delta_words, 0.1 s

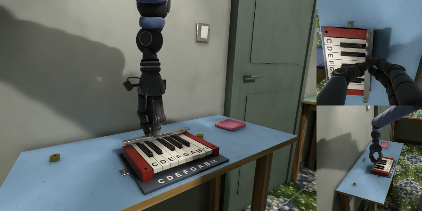R -21 173 491, 1 100 1, -48 0 87, 0, tips 0 -11 176, 15 8 178, -15 8 178. Base. Camera 1047, 0 20 98, 100 1 0

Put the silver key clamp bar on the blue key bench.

R left 1 up 8 tipaway 0t500516492i500487494m500487494 B500500500
